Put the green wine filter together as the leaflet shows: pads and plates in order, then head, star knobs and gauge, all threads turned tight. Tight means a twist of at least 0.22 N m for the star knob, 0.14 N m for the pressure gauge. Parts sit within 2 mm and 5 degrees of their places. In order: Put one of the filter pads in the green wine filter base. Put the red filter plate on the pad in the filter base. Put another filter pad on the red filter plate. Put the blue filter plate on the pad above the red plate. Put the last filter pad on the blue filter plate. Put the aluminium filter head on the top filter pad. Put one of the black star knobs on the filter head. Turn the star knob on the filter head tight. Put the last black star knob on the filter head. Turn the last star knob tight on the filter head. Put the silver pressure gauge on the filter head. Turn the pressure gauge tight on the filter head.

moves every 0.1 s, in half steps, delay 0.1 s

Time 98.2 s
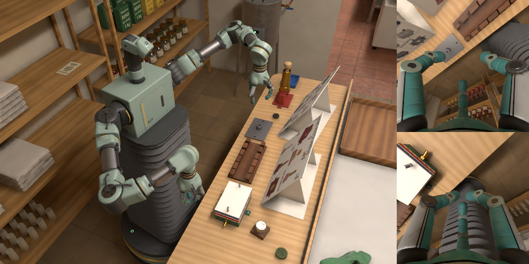C542 R473777456500600500401500516014t500485647i513508647m487508646e411734428 L551742574500600500442500419070t500543647i537478647m463479647e531692641

B502485500
hold
hold
hold
hold
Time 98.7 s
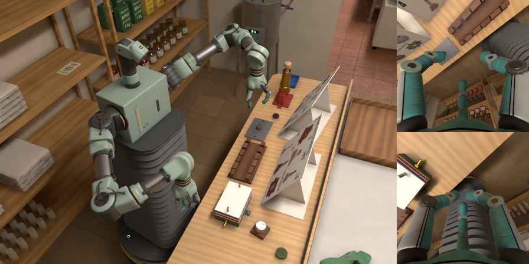C542 R469777450500600500401500516014t500485647i513508647m487508646e407734421 L548742568500600500442500419070t500543647i537478647m463479647e527692635

hold
L502524516500490500500
L512554538500480500500
L523590565500468500500
L530614580500460500500
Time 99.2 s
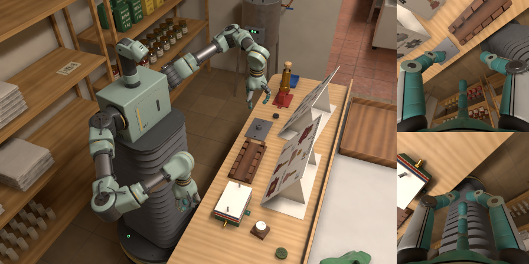C542 R469777450500600500401500516014t500485647i513508647m487508646e407734422 L549745570500600500445500416070t500543647i537478647m463479647e527695636

L533626590500456500500
L532632592500452500500
L532632594500452498500
L532634592500452498500
L533636590500452498500
